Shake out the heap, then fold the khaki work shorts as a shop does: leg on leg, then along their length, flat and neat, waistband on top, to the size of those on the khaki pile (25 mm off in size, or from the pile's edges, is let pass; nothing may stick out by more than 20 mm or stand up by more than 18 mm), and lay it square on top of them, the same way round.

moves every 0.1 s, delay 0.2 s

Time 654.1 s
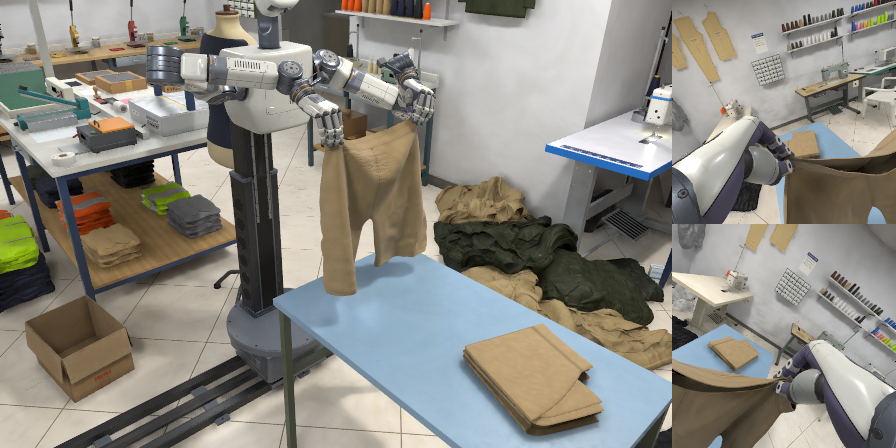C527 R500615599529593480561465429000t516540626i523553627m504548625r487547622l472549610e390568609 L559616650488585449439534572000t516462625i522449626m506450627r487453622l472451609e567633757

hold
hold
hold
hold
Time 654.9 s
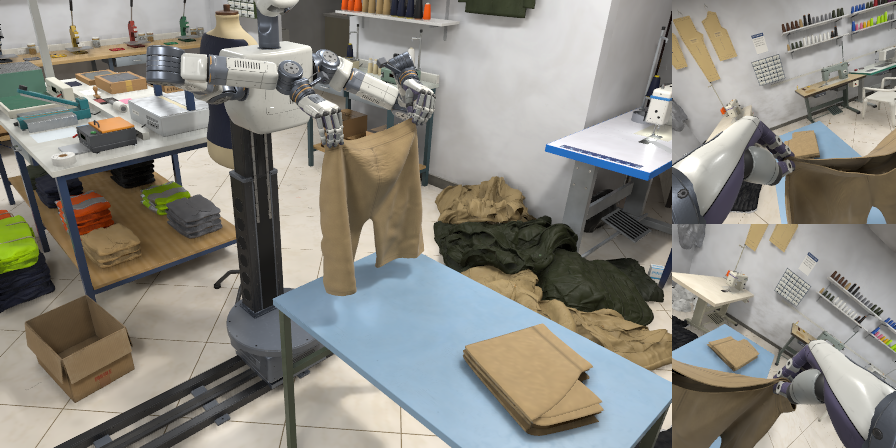C527 R500615599529593480561465429000t516540626i523553627m504548625r487547622l472549610e390568609 L559616650488585449439534572000t516462625i522449626m506450627r487453622l472451609e567633757

hold
hold
hold
hold
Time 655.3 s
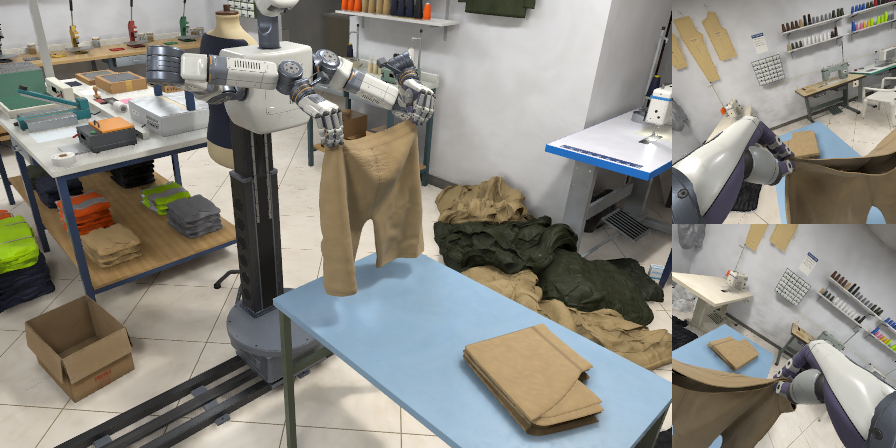C527 R500615599529593480561465429000t516540626i523553627m504548625r487547622l472549610e390568609 L559616650488585449439534572000t516462625i522449626m506450627r487453622l472451609e567633757

hold
hold
hold
hold
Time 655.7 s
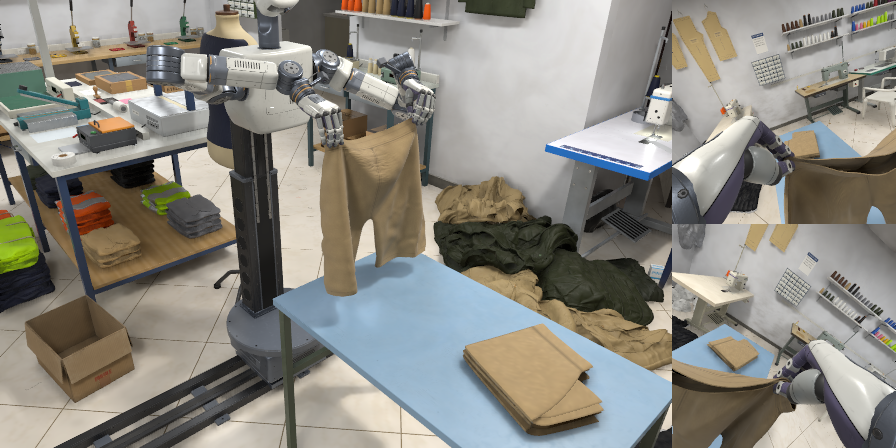C527 R500615599529593480561465429000t516540626i523553627m504548625r487547622l472549610e390568609 L559616650488585449439534572000t516462625i522449626m506450627r487453622l472451609e567633757

hold
hold
hold
hold
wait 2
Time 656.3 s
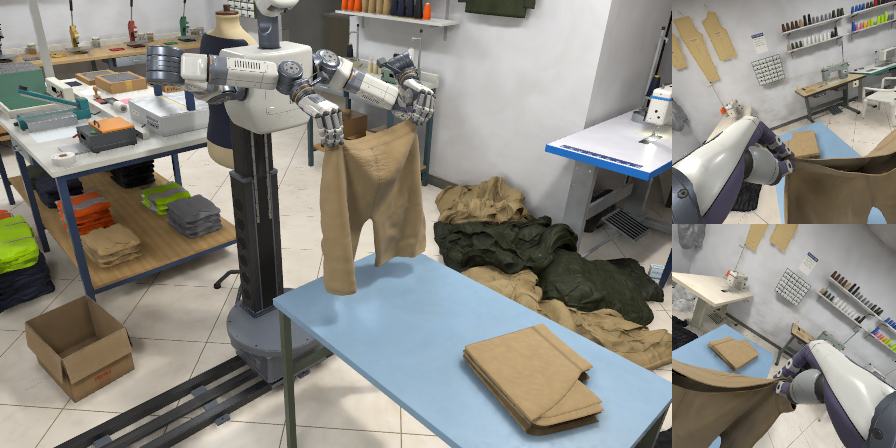C527 R500615599529593480561465429000t516540626i523553627m504548625r487547622l472549610e390568609 L559616650488585449439534572000t516462625i522449626m506450627r487453622l472451609e567633757

hold
hold
hold
hold
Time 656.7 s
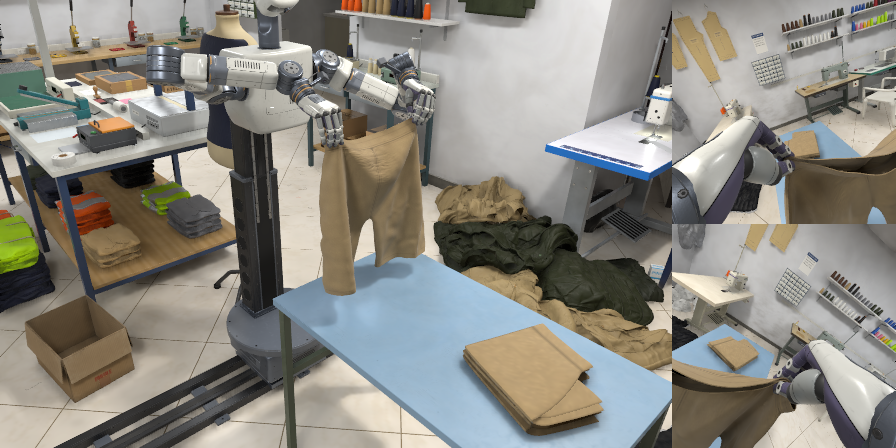C527 R500615599529593480561465429000t516540626i523553627m504548625r487547622l472549610e390568609 L559616650488585449439534572000t516462625i522449626m506450627r487453622l472451609e567633757

hold
hold
hold
hold
hold
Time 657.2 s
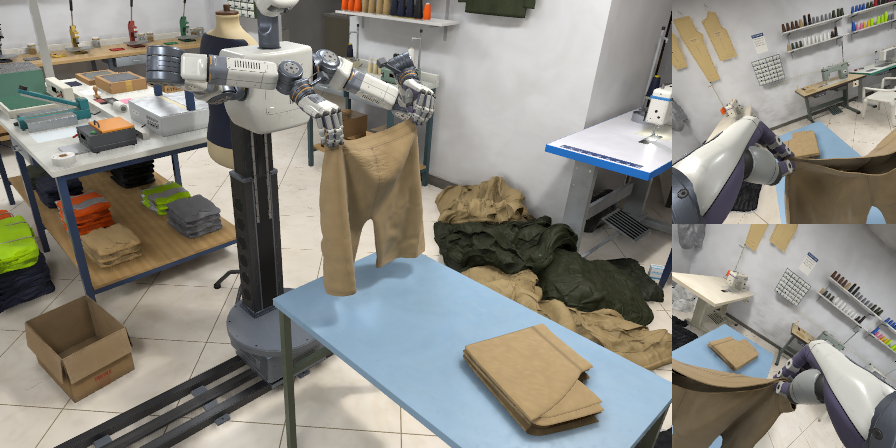C527 R500615599529593480561465429000t516540626i523553627m504548625r487547622l472549610e390568609 L559616650488585449439534572000t516462625i522449626m506450627r487453622l472451609e567633757

hold
hold
hold
hold
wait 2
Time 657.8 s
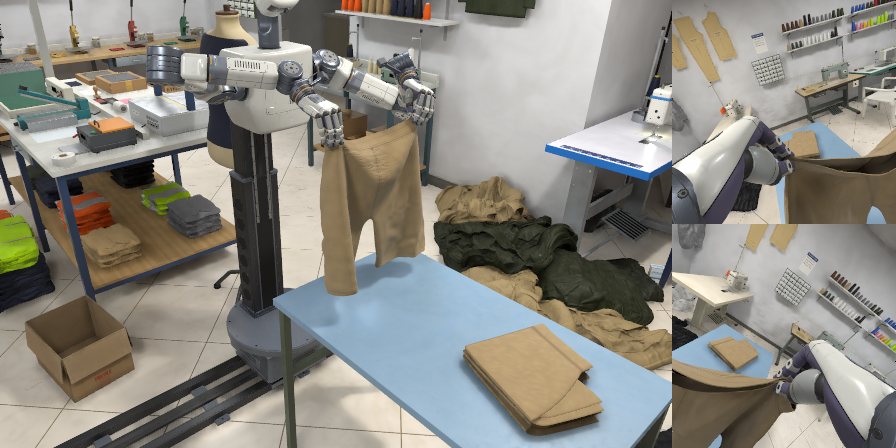C527 R500615599529593480561465429000t516540626i523553627m504548625r487547622l472549610e390568609 L559616650488585449439534572000t516462625i522449626m506450627r487453622l472451609e567633757

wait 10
R499498500500498500500 L500499500500501500500
R499497500500495500500 L501497501500502500500e502495503
R498495499500492500500 L502495501500504500500
R497494498500490500500 L502493502500506500500
R497493497500487500500 L502492502500507500500
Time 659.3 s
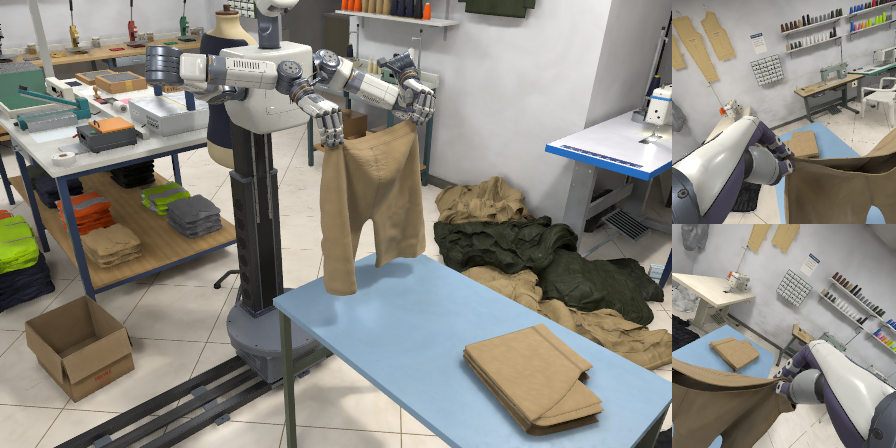C527 R500615599530593480563465430000t516540626i523553627m504548625r487547622l472549610e389568609 L560615650487585449440534572000t516462625i522449626m506450627r487453622l472451609e567633758

R497491497500485500500e482502504 L503491502500508500500
R496491497500483500500e483501505 L503491502500509500500
R496490497500483500500 L504491503500510500500
R496490497500483500500 L504490503500510500500
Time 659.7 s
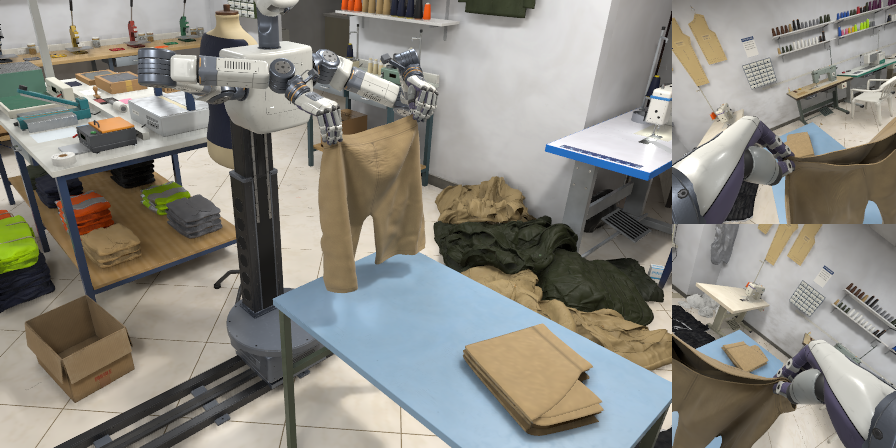C527 R499612598532594485573466441000t516540626i523553627m504548625r487547622l472549610e383569610 L560613650483585451447534577000t516462625i522449626m506450627r487453622l472451609e568630759

R497490497500484500500 L504490503500509500500
R497491497500485499500 L503491502500508500500
R498492497500487499500 L502493501500507500500
R498494498500490499500 L502495501500505500500
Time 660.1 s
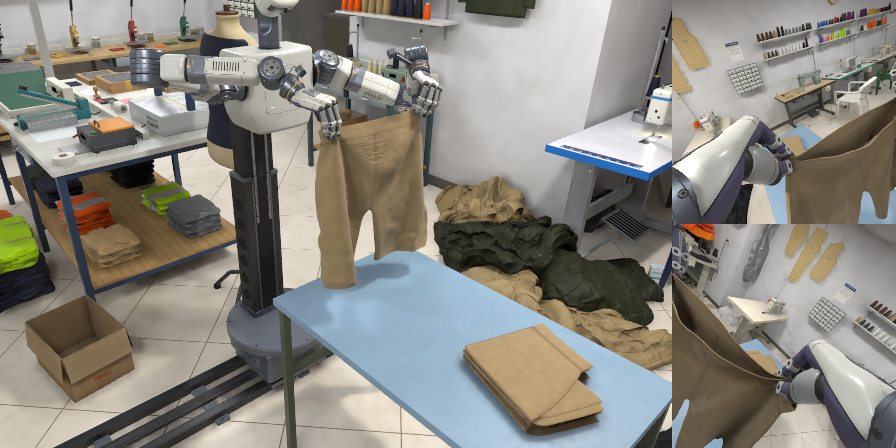C527 R498609598534594492583466456000t516540626i523553627m504548625r487547622l472549610e378570611 L561610651477585453456534583000t516462625i522449626m506450627r487453622l472451609e569628759

R498496499500493500500 L502496501500504500500
hold
hold
hold
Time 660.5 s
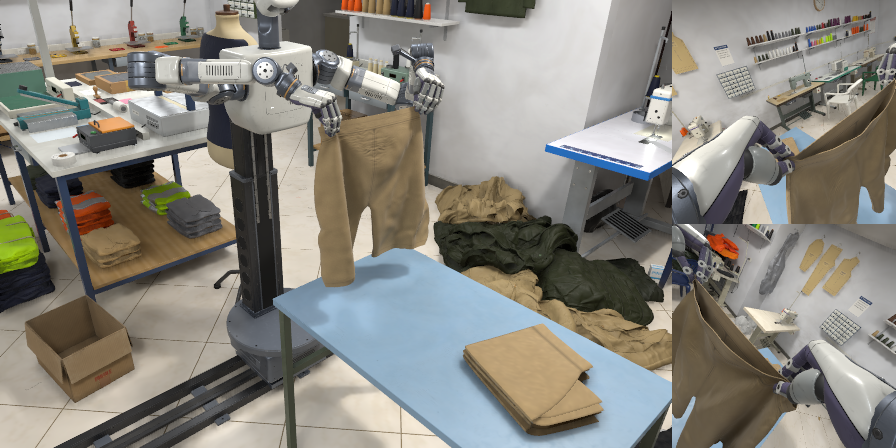C527 R498606597536593497589465470000t516540626i523553627m504548625r487547622l472549610e376572611 L562607652473585455463534586000t516462625i522449626m506450627r487453622l472451609e569627759

R499500499
hold
hold
R507466490e511487501 L508466492
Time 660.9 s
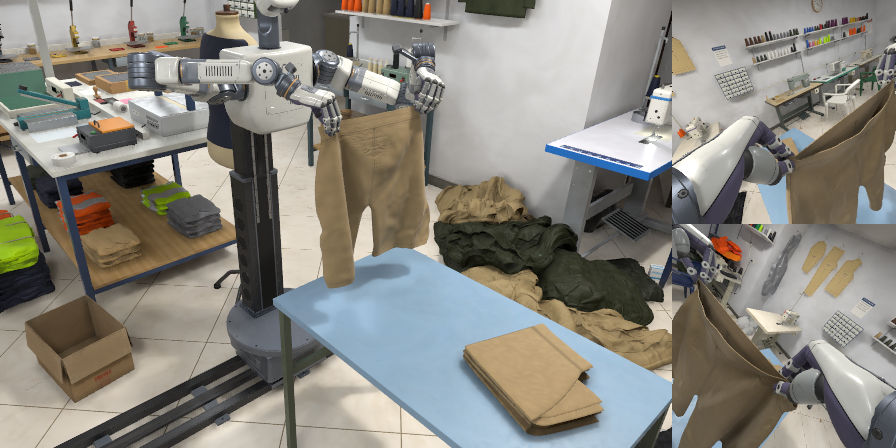C527 R498606597536593498589465471000t516540626i523553627m504548625r487547622l472549610e376572611 L562607652473585455464534587000t516462625i522449626m506450627r487453622l472451609e569627759

R512445484e519480501 L514444486
R505481493e507492500 L507481494
R493541507e491511499 L495540508
R495521504500500501500e495505500 L497521505
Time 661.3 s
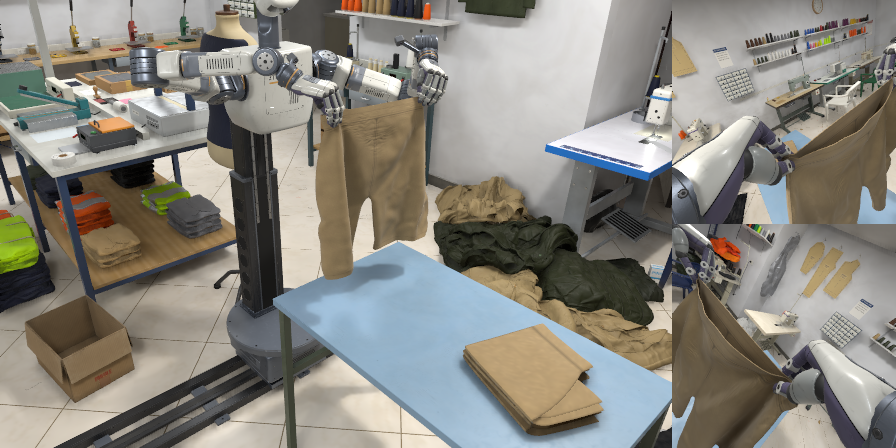C527 R500596594536593498589465471000t516540626i523553627m504548625r487547622l472549610e379568611 L564597649473585455464534587000t516462625i522449626m506450627r487453622l472451609e571621752

R505465494e509488502 L506464495
R502480497 L504479498
R492536507 L494535508
R495521503 L498520504
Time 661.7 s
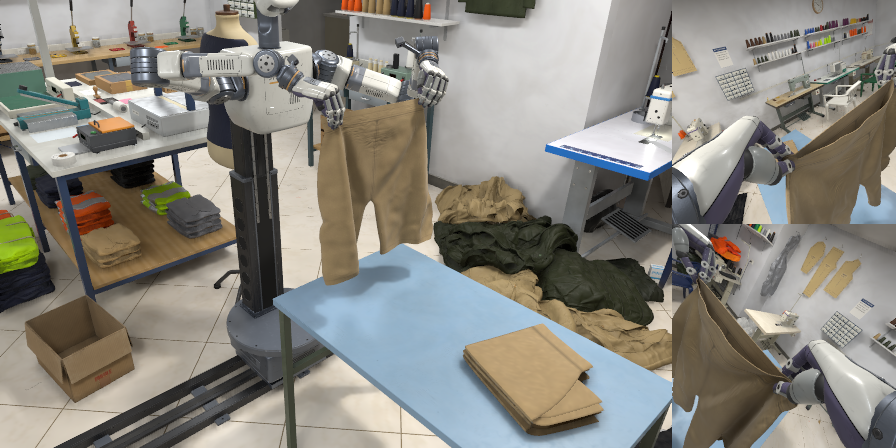C527 R500601595536593498589465471000t516540626i523553627m504548625r487547622l472549610e379568611 L564602649472585455464534587000t516462625i522449626m506450627r487453622l472451609e571622752

R506464493e510489501 L507463494
R503473497e505489502 L504472498
R491528509e489507501 L493528510
R487549514e484515500 L489549514
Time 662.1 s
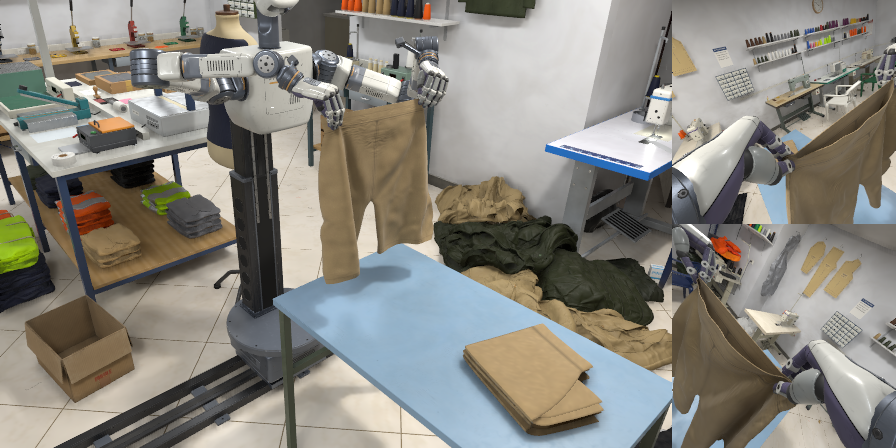C527 R500597594536593498589465471000t516540626i523553627m504548625r487547622l472549610e379569611 L565598649473585455464534587000t516462625i522449626m506450627r487453622l472451609e571622752

R492525509e491509500 L494525509
Re498502500 L499504503
L501500501500500500500
L501500500
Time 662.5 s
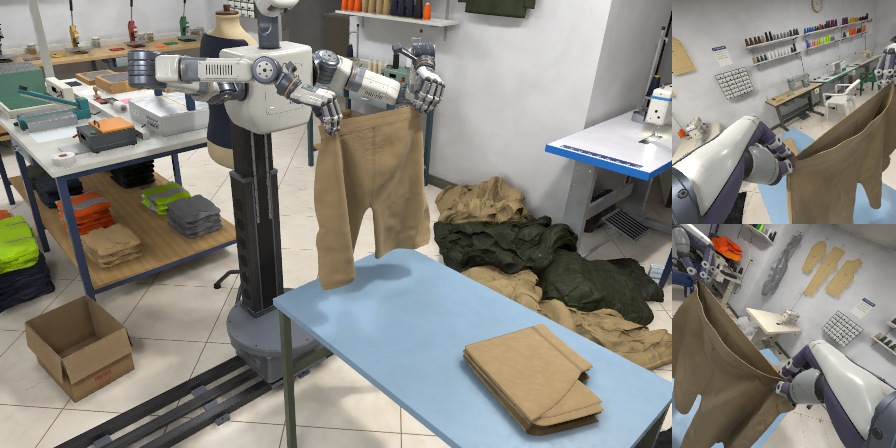C527 R498606597536593498589465472000t516540626i523553627m504548625r487547622l472549610e376571611 L562607652473585455464534587000t516462625i522449626m506450627r487453622l472451609e569627758

hold
hold
hold
hold
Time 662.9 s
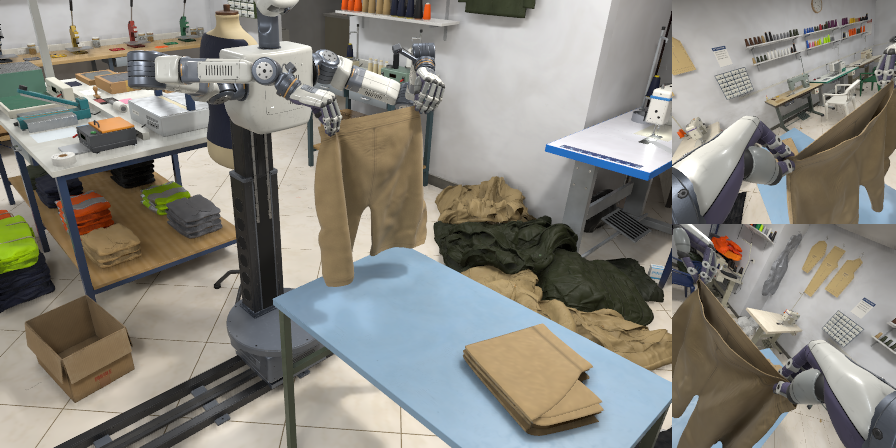C527 R498606597536593498589465472000t516540626i523553627m504548625r487547622l472549610e376571611 L562607652472585455464534587000t516462625i522449626m506450627r487453622l472451609e569627759

hold
hold
hold
hold
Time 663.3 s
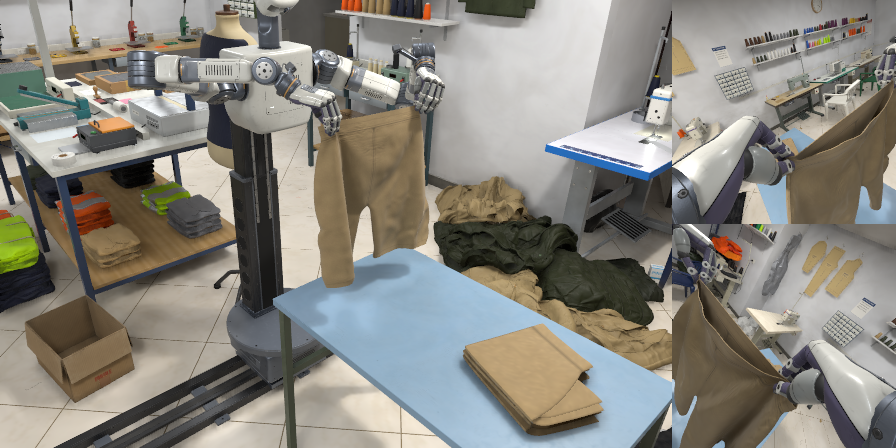C527 R497606597536593498589465472000t516540626i523553627m504548625r487547622l472549610e376571611 L562607652472585455464534587000t516462625i522449626m506450627r487453622l472451609e569627759

hold
hold
hold
hold
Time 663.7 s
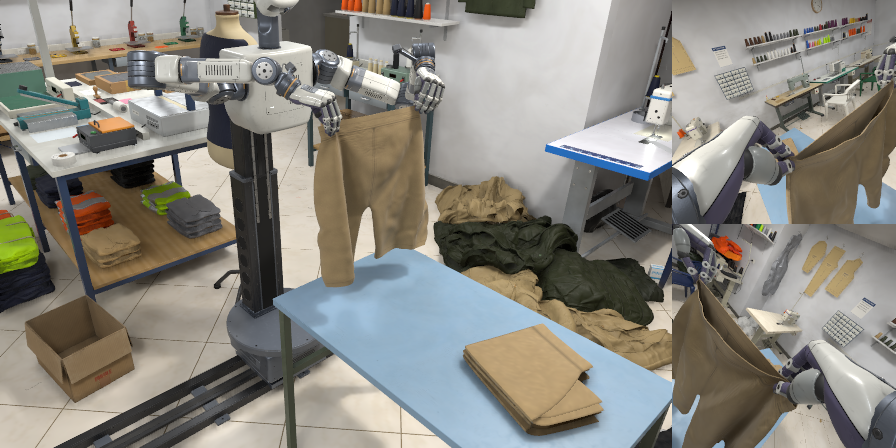C527 R497606597536593498589465472000t516540626i523553627m504548625r487547622l472549610e376571611 L562607652472585455464534587000t516462625i522449626m506450627r487453622l472451609e569627759

hold
hold
hold
hold
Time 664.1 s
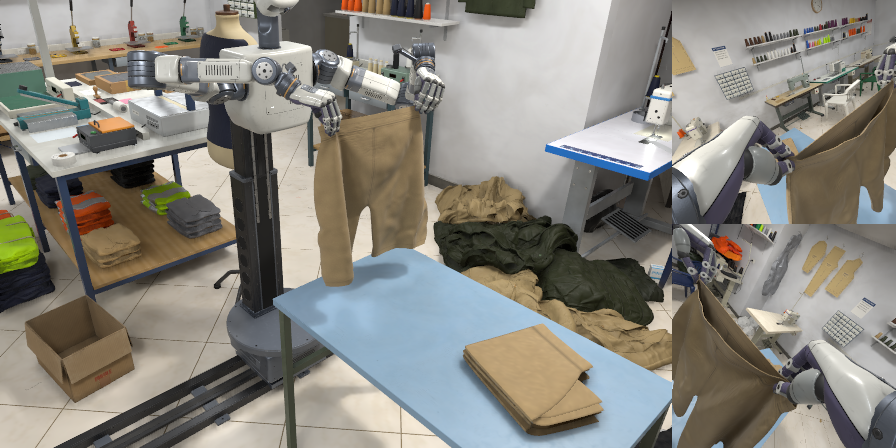C527 R498606597536593498589465472000t516540626i523553627m504548625r487547622l472549610e376571611 L562607652472585455464534587000t516462625i522449626m506450627r487453622l472451609e569627759

hold
hold
hold
hold
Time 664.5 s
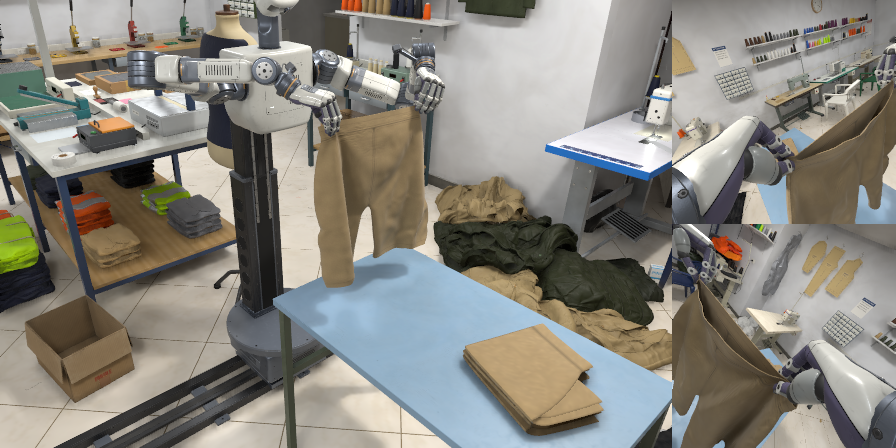C527 R498606597536593498589465472000t516540626i523553627m504548625r487547622l472549610e376571611 L562607652472585455464534587000t516462625i522449626m506450627r487453622l472451609e569627759

hold
hold
hold
hold
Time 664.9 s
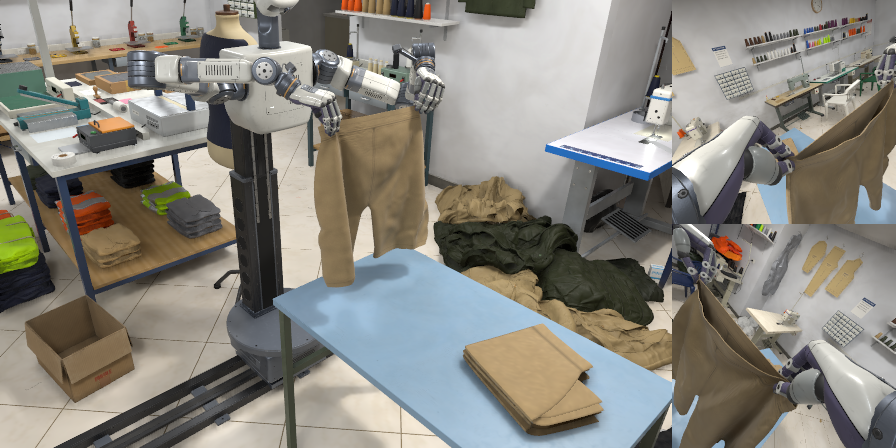C527 R497606597536593498589465472000t516540626i523553627m504548625r487547622l472549610e376571611 L562607652472585455464534587000t516462625i522449626m506450627r487453622l472451609e569627759

hold
hold
hold
hold
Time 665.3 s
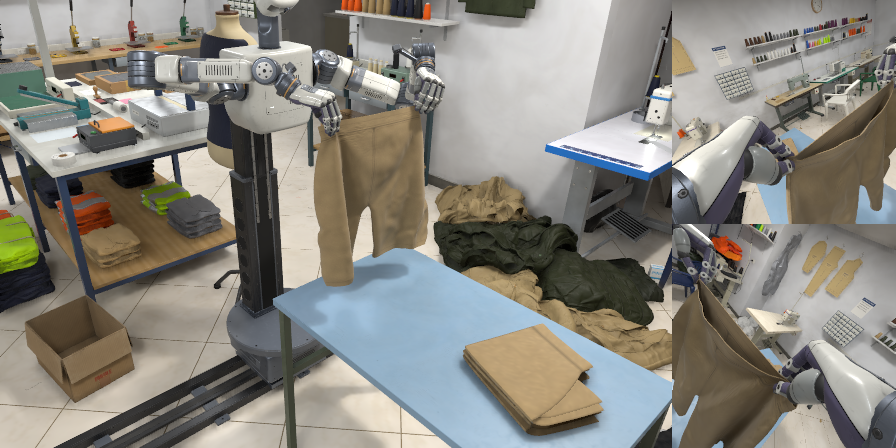C527 R498606597536593498589465472000t516540626i523553627m504548625r487547622l472549610e376571611 L562607652472585455464534587000t516462625i522449626m506450627r487453622l472451609e569627759

hold
hold
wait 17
B500502500
B500508500
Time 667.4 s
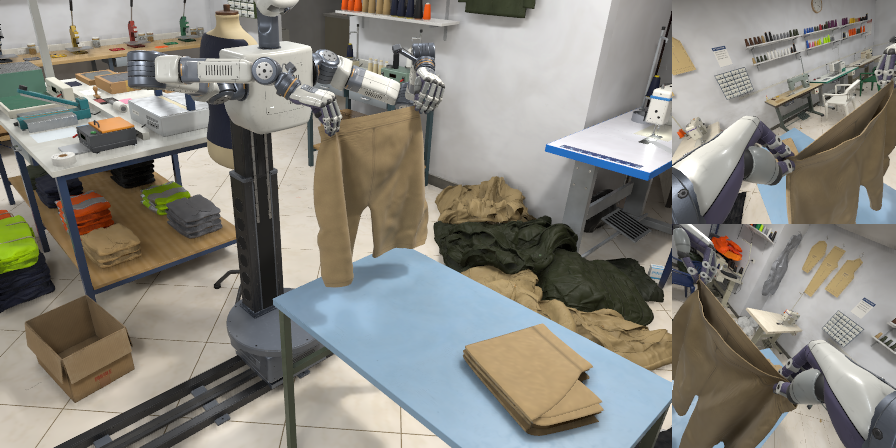C527 R497606597536593498589465472000t516540626i523553627m504548625r487547622l472549610e376571611 L562607652472585455464534587000t516462625i522449626m506450627r487453622l472451609e569627759

B500520500
B500532500
R504500503 B500544500
B500553500
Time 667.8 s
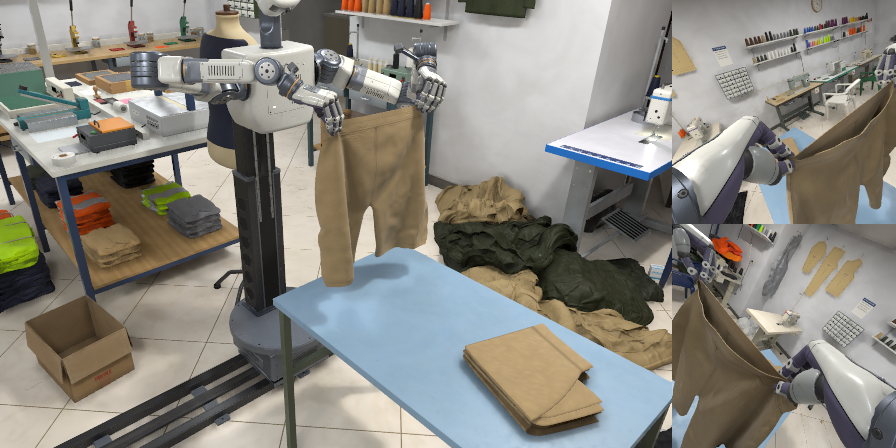C527 R500606599536593498589465471000t516540626i523553627m504548625r487547622l472549610e379571613 L565607654473585456464534587000t516462625i522449626m506450627r487453622l472451609e572627761

B501560500
B501564500
B500568500
B500569500
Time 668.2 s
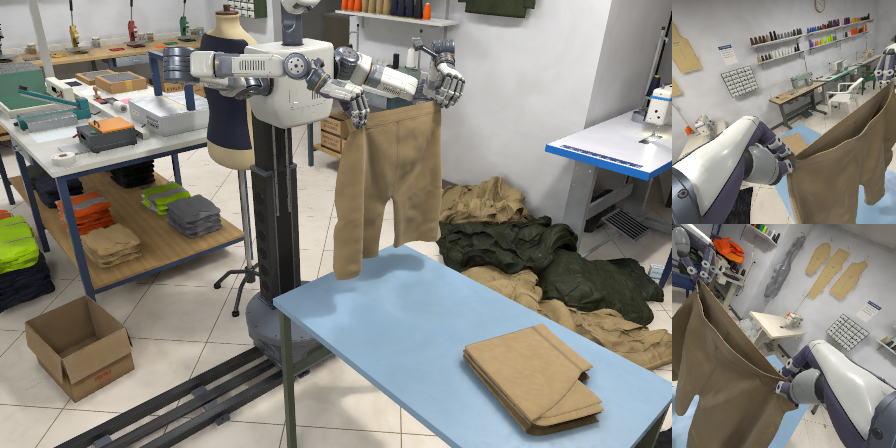C527 R519606615536593498589465472000t516540626i523553627m504548625r487547622l472549610e395571627 L583607670473585455464534587000t516462625i522449626m506450627r487453622l472451609e588627774

B500567500
B500563500
B501556500
B501548500
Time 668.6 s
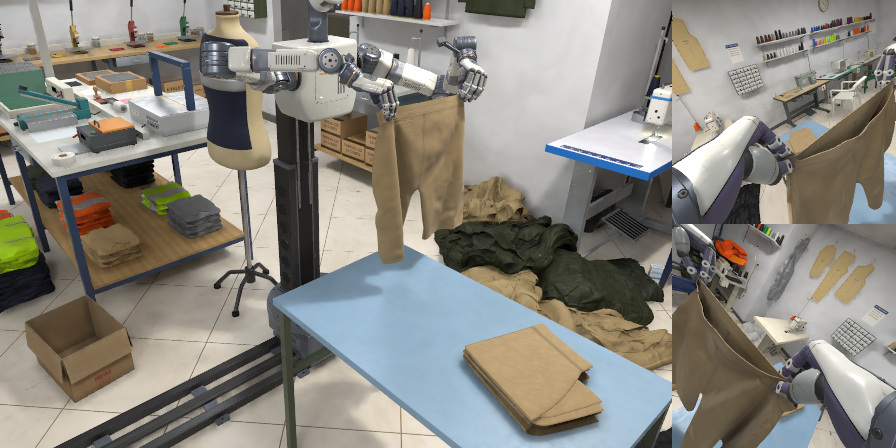C527 R541606634535593498589465472000t516540626i523553627m504548625r487547622l472549610e417571645 L605607688472585455464534587000t516462625i522449626m506450627r487453622l472451609e610627793

B500538500
B500527500
B500515500
B500505498
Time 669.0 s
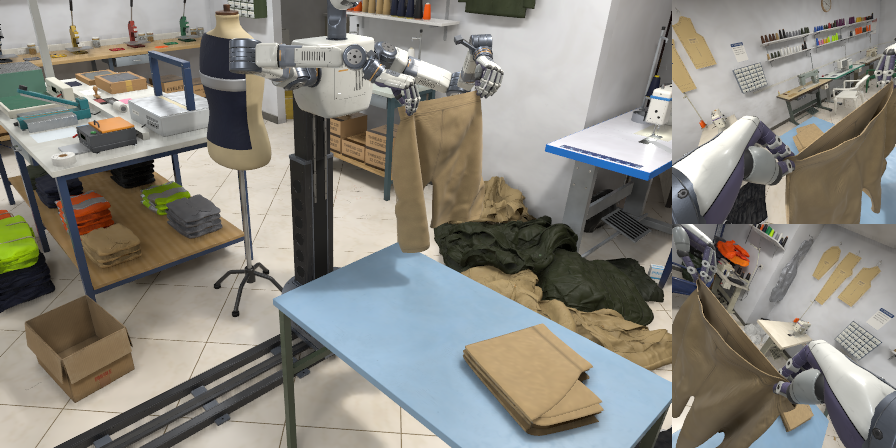C527 R556606646535594498590466472000t516540626i523553627m504548625r487547622l472549610e433571659 L620607700472585455464534587000t516462625i522449626m506450627r487453622l472451609e626627806

B500500489
B500499474
B500500459
B500500447
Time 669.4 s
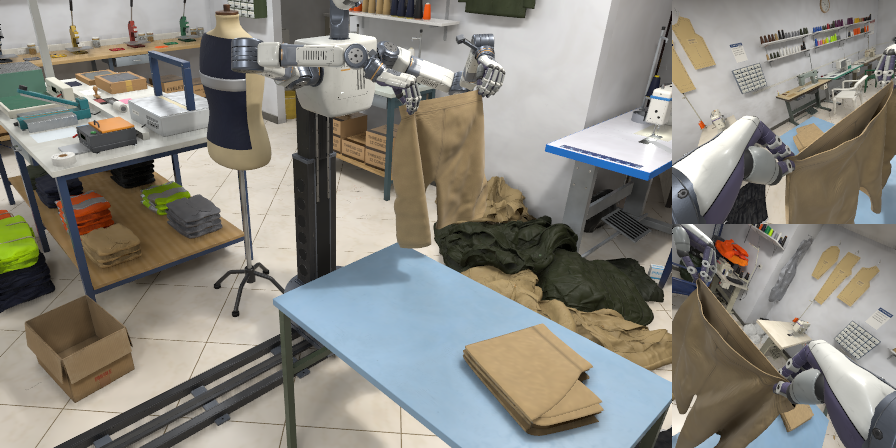C527 R554606646535593497589465470000t516540626i523553627m504548625r487547622l472549610e434571662 L620607699471585456466534588000t516462625i522449626m506450627r487453622l472451609e629627807

B500501438
B500501429
B500500424
B500500423
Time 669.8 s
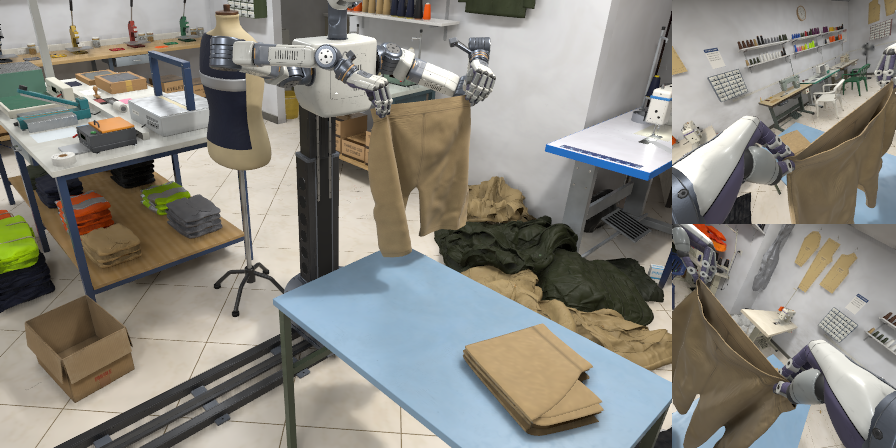C527 R531606638535593492583465456000t516540626i523553627m504548625r487547622l472549610e417571671 L604607680465585461480534592000t516461625i522449626m506450627r487453622l472451609e630627788

B500500425
B500500430
B500500437
B500500447
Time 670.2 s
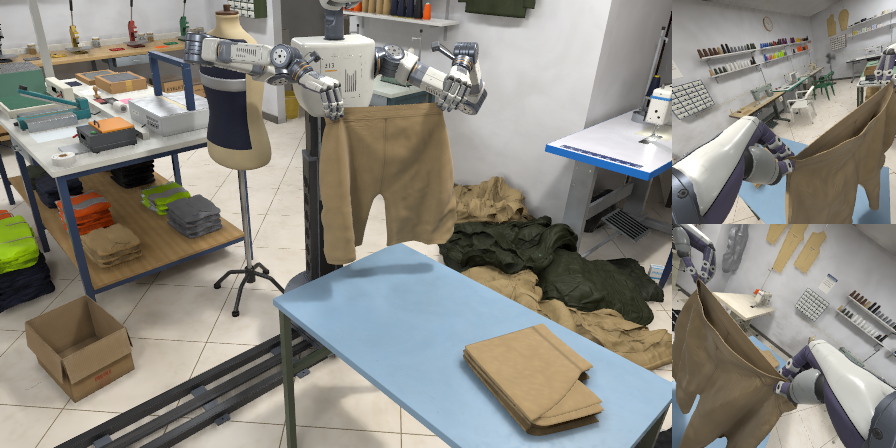C527 R497606633532593484571465439000t516540626i523553627m504548625r487547622l472549610e393571692 L577607658457585470501534594000t516461625i522449626m506450627r487453622l472451609e627627757

B500500459
B500500473
B500500487
hold
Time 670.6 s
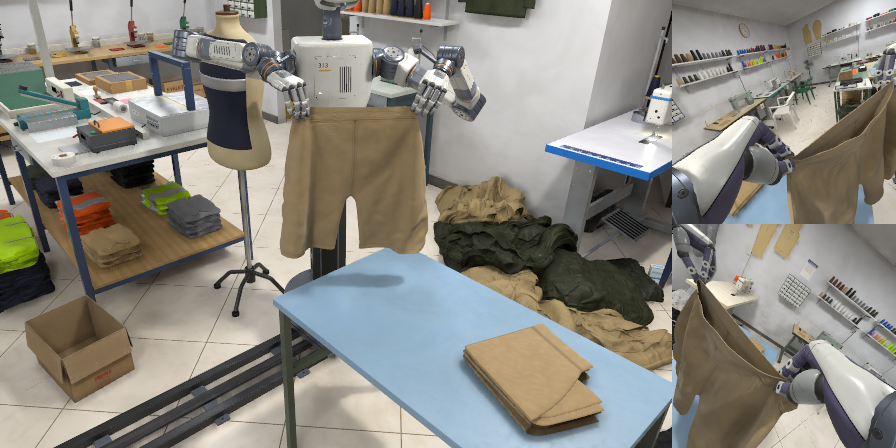C527 R474606635530593480561465429000t516540626i523553627m504548625r487547622l472549610e379571709 L558607648453585476515534593000t516461625i522449626m506450627r487453622l472451609e621627737

hold
hold
hold
hold
